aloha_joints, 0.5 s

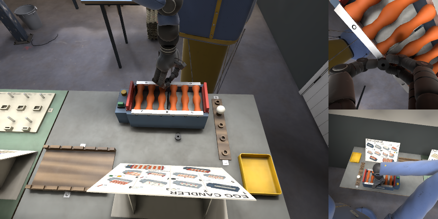R joints 113 26 -115 140 -66 3 -136, 476 -75 951, 0 0 -100, 91 -41 0, 16, tips 0 -23 158, 15 16 160, -15 15 160. Torso joints 691. Base. Camera 1013 112 1570, -52 -20 -83, -34 94 -2
[1.971, 0.458, -2.000, 2.444, -1.150, 0.048, -2.371, 0.11, 0.000, -0.023, 0.158, 0.015, 0.016, 0.160, -0.015, 0.015, 0.160, 0.691, 0.000, 0.000, 0.000]

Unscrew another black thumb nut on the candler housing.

[1.969, 0.461, -1.997, 2.443, -1.151, 0.049, -2.314, 0.15, 0.000, -0.027, 0.158, 0.015, 0.020, 0.160, -0.015, 0.020, 0.160, 0.691, 0.000, 0.000, 0.000]
